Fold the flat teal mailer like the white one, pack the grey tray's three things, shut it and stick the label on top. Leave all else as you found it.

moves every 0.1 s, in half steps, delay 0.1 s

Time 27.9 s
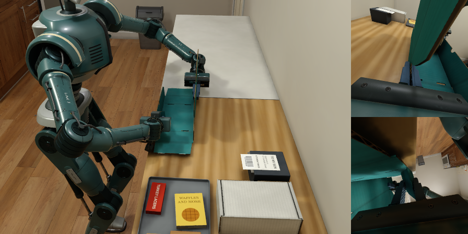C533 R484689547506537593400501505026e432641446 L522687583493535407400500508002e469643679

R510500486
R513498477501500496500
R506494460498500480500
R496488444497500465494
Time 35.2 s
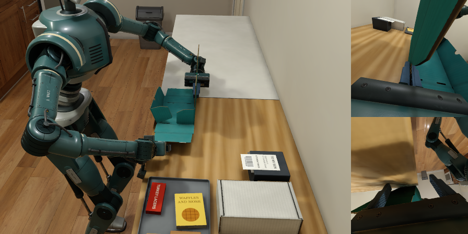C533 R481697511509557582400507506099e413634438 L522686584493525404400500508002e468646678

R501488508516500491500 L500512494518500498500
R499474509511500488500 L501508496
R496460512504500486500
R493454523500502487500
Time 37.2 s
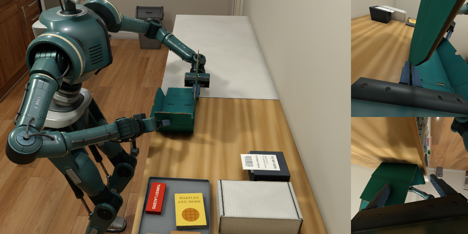C533 R481683527539546580410535524102e399644441 L522687583493536407400500508002e470644678

R499500503e475552527
Re477556533
Re479560538
R500502513498506494503e473560545
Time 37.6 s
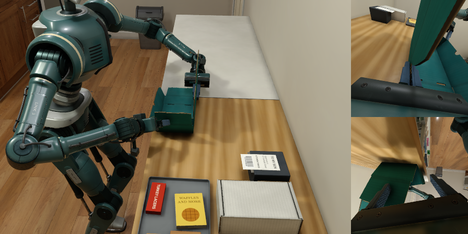C533 R481683527539546580410535524102e393658448 L522687583493536407400500508002e470644678

R499502536492518482500e462552546
R499500549489526474500e461546547
R502496546493522477500
R513496534498514486500
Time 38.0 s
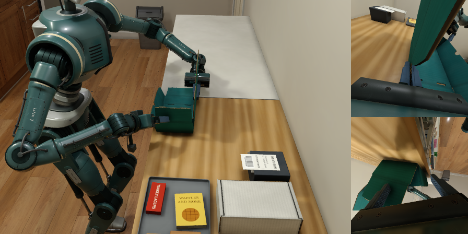C533 R481684533552544573417546532105e387666456 L522687583493536407400500508002e470643678

R531498517
R542498507500502500500
R545498502498500501500
R538498507492498502497
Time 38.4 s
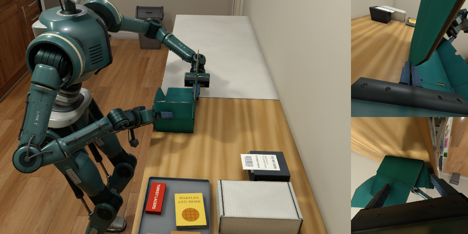C533 R487683537560542568422551537105e390673463 L522687583493536407400500508002e470644678

R525498513485490507500
R513498521478482509500
R507498523470476510500
R504500526466470511500 L497502497502502499500
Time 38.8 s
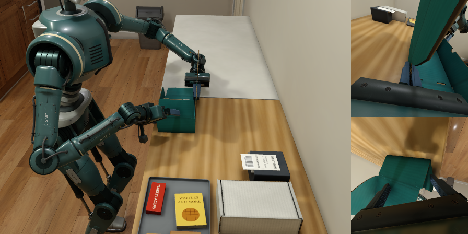C533 R492682539553551568418551526103e402676464 L522687583494536407400500507002e469643679

R503502528466464513500
R503506528468466517500
R502510527467474521500 L496500495
R501516523465484528497
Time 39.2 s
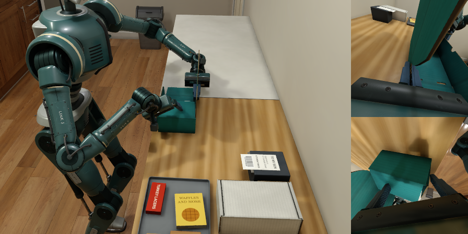C533 R493683545530574560410543492103e428672466 L522688584494537407400500507002e469643679

R501520515464494533500
R501524508463502533496
R501526502462508531500
R499526498462510525500e561474537
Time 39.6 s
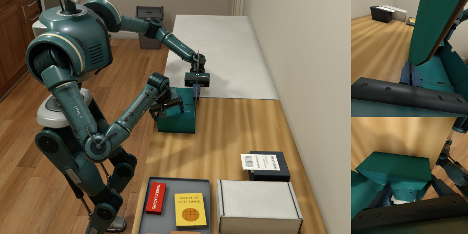C533 R494687548510592539404519481098e445668476 L522688583493537407400500507002e470643679

R499526492460514519500e556464522
R500526487463516514500e549460514
R502524487467518509500e538470513
R502520487475518506497e527478510
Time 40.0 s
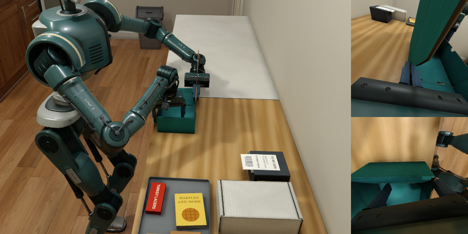C533 R494691546501599515401503487098e454663479 L522688583493537407400500507002e470643678

R500514487482518504500e516484503
R499510485489512499505e507488496
R495506485495502497500e498494488
R491504480497484499509e491494480
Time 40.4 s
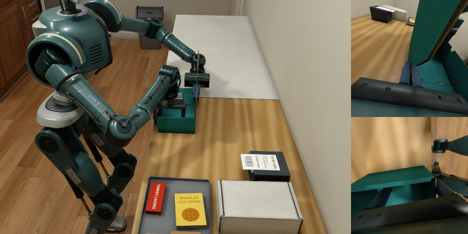C533 R494694544499600501400499498101e458659480 L522688583493537407400500507002e470643678

R490502470500452500500e496470461
R495502459499428498497e496454449
R505502458495418491500e493460452
R515504463492418484489e489470461
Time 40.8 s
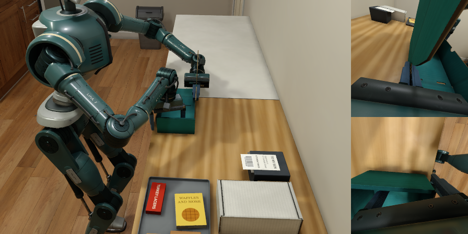C533 R492695539501600501405501467107e457654473 L521688582493536407400500508002e470644678

R524502471491420478500e491474467
R528500476485424473484
R529498486483430468500
R527496493480438464481
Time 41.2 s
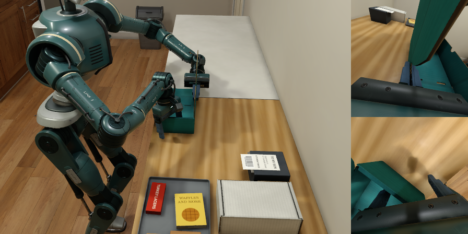C533 R498695533520598499446510416084e455647465 L521687582493535407400500508002e470644678

R525494498477448461500
R520494502476456459480
R515492506479466463500
R511492507483476468480
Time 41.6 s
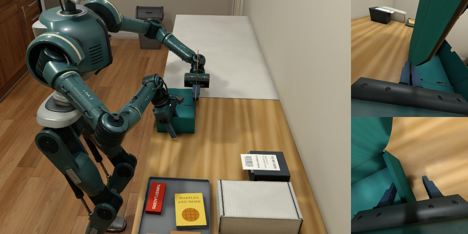C533 R502695534544590497479507402061e454646464 L521687582493535407400500508002e470644678

R508494510487484473500e503500503
R504496511491490478480
R504494513495496485500
R502494508498500492467
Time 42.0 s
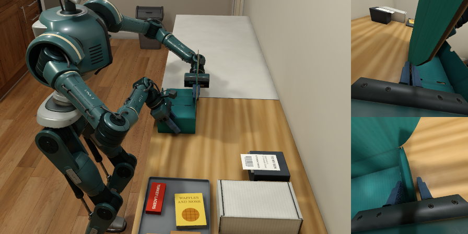C533 R504694537562579497493501400033e455646465 L521687582493535407400500507002e470644678

R502496499
R501498496497500499500
R501500497
hold
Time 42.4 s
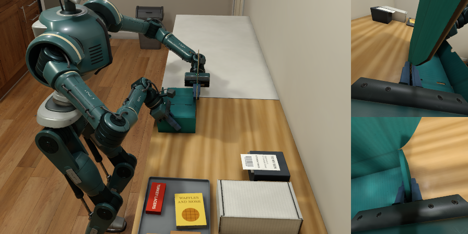C533 R504693537564577497493501400009e455647465 L522687583494536407400500507002e469643679

hold
R503506501499500498497
R503512501
R503520501
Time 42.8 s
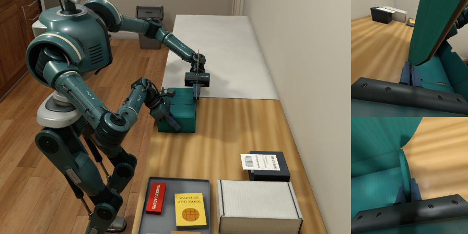C533 R504693537564577496494500400009e455647465 L522687583494536407400501507002e469643679

R503526501499502498507
R502530499
R500534500
R500534500
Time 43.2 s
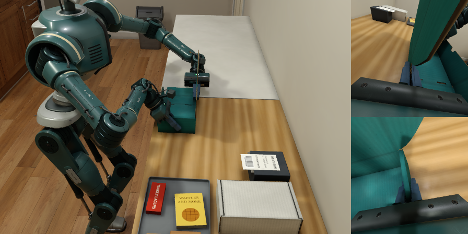C533 R504694537564577497494500400010e454647465 L522688583494537407400500507002e469643679

hold
hold
R500536500
R500540500498502501511
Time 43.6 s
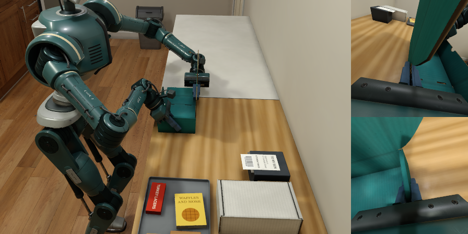C533 R504694537564577497494500400009e454648465 L522688583494537407400501507002e469643679

R500540500
hold
R502536499498502494500
hold
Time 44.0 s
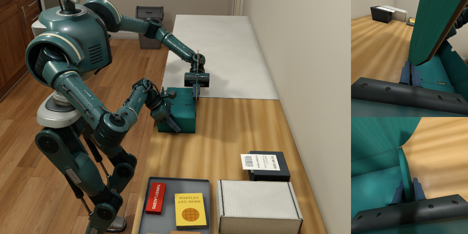C533 R504695537562579497494500400020e454647465 L522688583494537407400501507002e469643679

R504538499
R504542499
hold
hold
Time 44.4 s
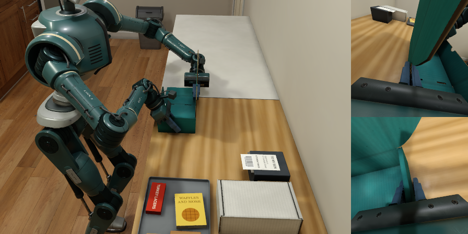C533 R504695537562579497494501400020e454648465 L522688583494537407400501507002e469643679

R504524499
R504510499
R504498499e503500503
R504490501499502490480
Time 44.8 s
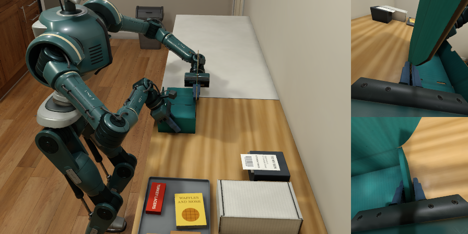C533 R504694537562579496494500400020e455647465 L522688583494537407400501507002e469644679

R503492501
hold
R501498502
hold
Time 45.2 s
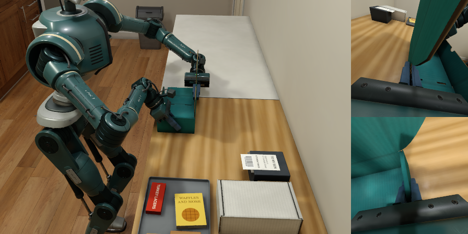C533 R504693537564577496493500400009e455647465 L522687583493537407400501508002e470643679

hold
L499502498501500502518
hold
hold
L501500502
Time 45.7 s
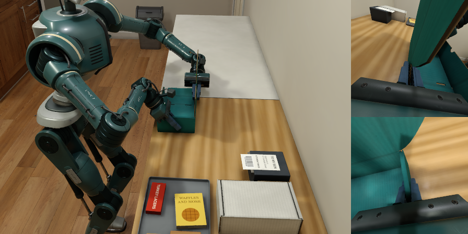C533 R504693537564577496493500400009e455647465 L522688583493536407400500508012e470644678

hold
hold
L501496515
L502484539
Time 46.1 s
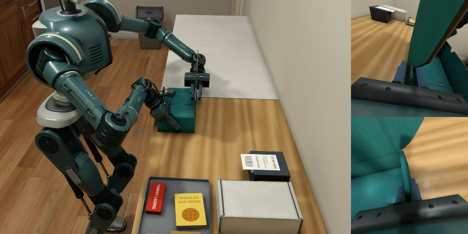C533 R504693537564577496493500400009e455647465 L522687583493537407400500508020e470643679

L504474564
L507468580
L507468580500500500492
L507472571
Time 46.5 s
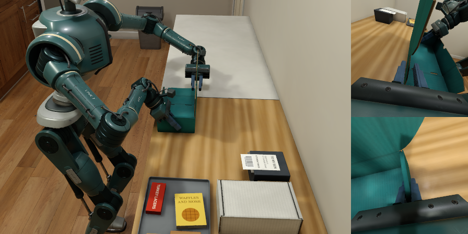C533 R504693537564577496493500400009e455647465 L523682597493537407400500507020e465640684

L516486548497500499500
L538508519496498499500
L544534492496498501500e536524463
L532550477e534526462
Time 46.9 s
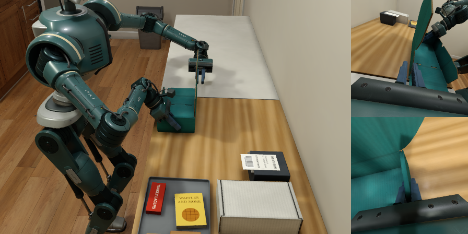C533 R504693537564577496493500400009e455647465 L528681605494535407400500506012e464638686

L510552465499500503500
L489542455501500508500
L477526461501498510504
L470510480
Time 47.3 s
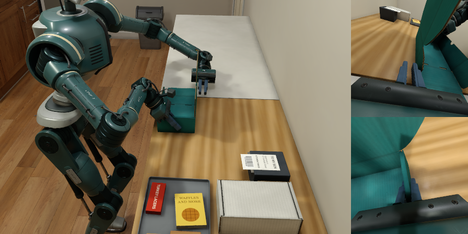C533 R504693537564577496493500400009e455647465 L528691596493534406400496506016e469644678

L469502495501500502512
L473498494
L476500485500500500516
L480500477
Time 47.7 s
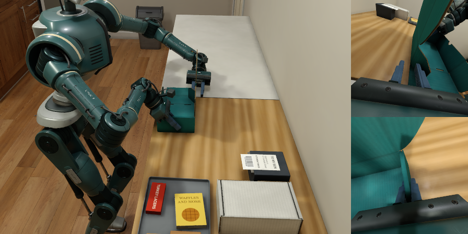C533 R504693537564577497495500400009e455647465 L523691595493535406400495506032e467644681

L482500470500502500513
L484498465
L484500463499500498500
L482500466
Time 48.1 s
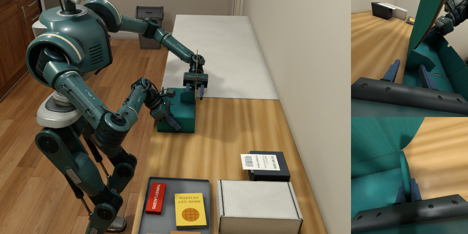C533 R504693537564577496494500400009e455647465 L520691589492535407400495506050e467644681

L486500469499500496491
L494500470500500494500
L501500470501500496483
L505500471
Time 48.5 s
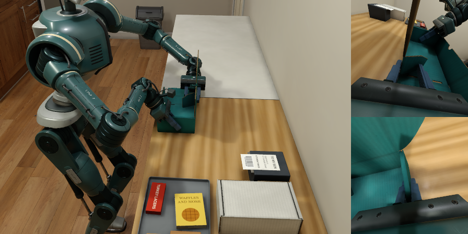C533 R504693537564577496493500400009e455647465 L518691582494535406400499506032e467645679

L504500473498502501486
L506502479
L503502484500500500488
L503500491
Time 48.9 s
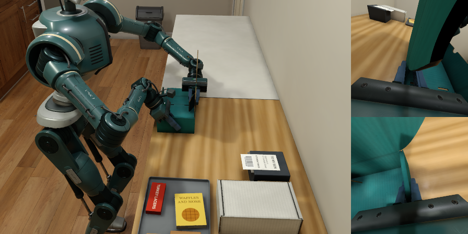C533 R504693537564577496494500400009e455647465 L519691578494534406400499506015e469647677

L499500492
hold
hold
hold
L495500497499502503527
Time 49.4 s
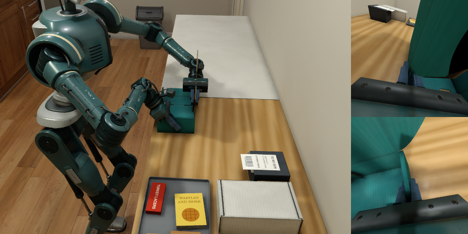C533 R504693537564577496494500400009e455647465 L520691578495535406400499506008e470647676

L490500503e499492504
L488492529
L492484559
L497480575
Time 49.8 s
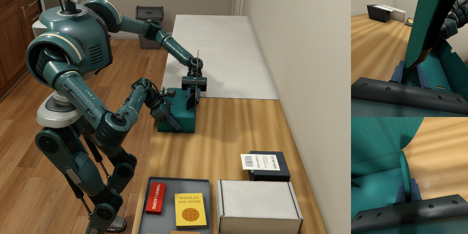C533 R504693537564577496493500400009e455647465 L518690581493534406400498506032e469645678

L496480573500500500477
L474480550
L451476529
L430474519499500498500
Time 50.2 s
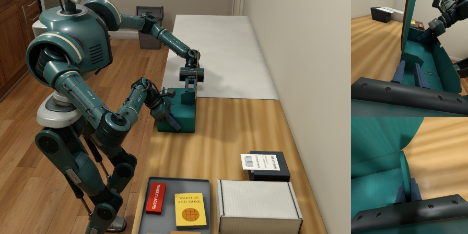C533 R504693537564577496493500400009e455647465 L515685594493534406400498506019e462640686

L420472520
L416470519499500498500
L415470517
L411478512499500498500
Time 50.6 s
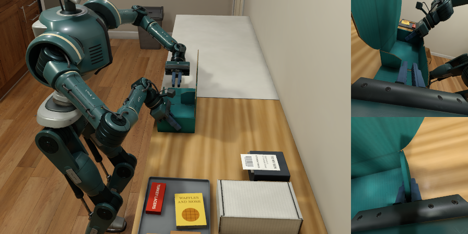C533 R504693537564577496493500400009e455647465 L498679598495535406400500506012e451633695

L411492506499500496500
L420514501499502496500
L434534498501502496500
L464550499
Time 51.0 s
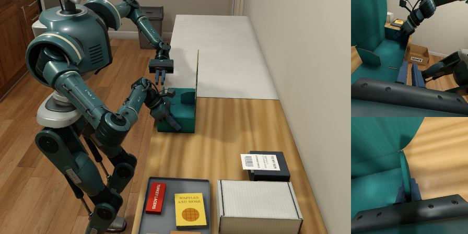C533 R504693537564577496493500400009e455647465 L480679599495534406400503506012e440624700

L491558499
L508550499
L515534499500500500504
L521516501
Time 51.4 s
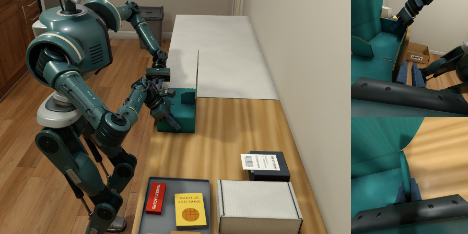C533 R504693537564577496493500400009e455647465 L479690599495534406400504506014e442630699

L527504499500500500515
L529500493e518508492
L525500486500500500515e522508491
L520498479
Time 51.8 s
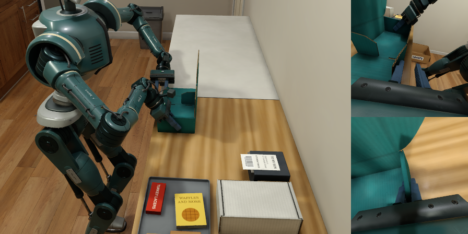C533 R504693537564577495492500400009e455647465 L484691598495534406400504506033e444632698

L516500472500500500513
L512500465
L511500463
L511500463
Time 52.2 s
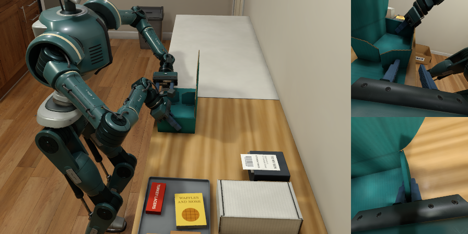C533 R504693537564577495492500400009e455647465 L487691591495534406400503506050e449636695

L512500465501500502491
L504500467
L498500469501500502482
L493500473
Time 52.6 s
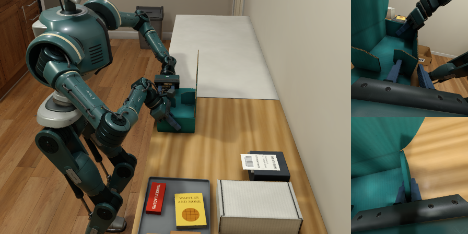C533 R504693537564577496494500400009e455647465 L488691584495535406400502506032e454639692

L489500474500500500486
L489500480
L489500487500500500489
L491500492
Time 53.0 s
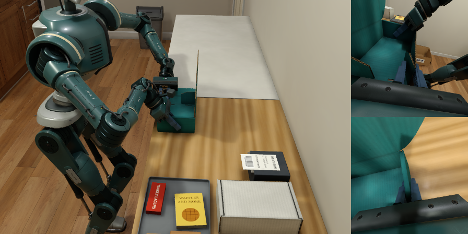C533 R504693537564577496494500400009e455647465 L486691580495535406400502506010e455640691

L494500494
L494502496
L497500497500500500526
L500500500
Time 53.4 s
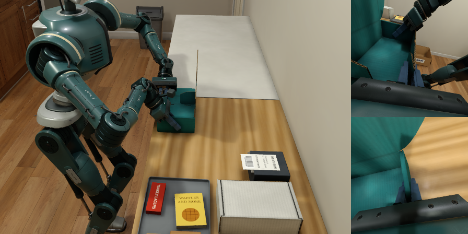C533 R504693537564577496494500400009e455647465 L486691579496535406400502506009e455640691

L504500507
L511492532
L514484556
L515480571
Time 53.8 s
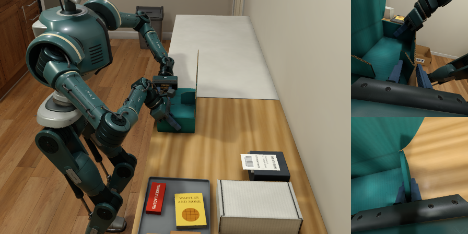C533 R504693537564577496493500400009e455647465 L487690583495535406400502506035e454639692

L510480570
L506488544
L503494516
hold
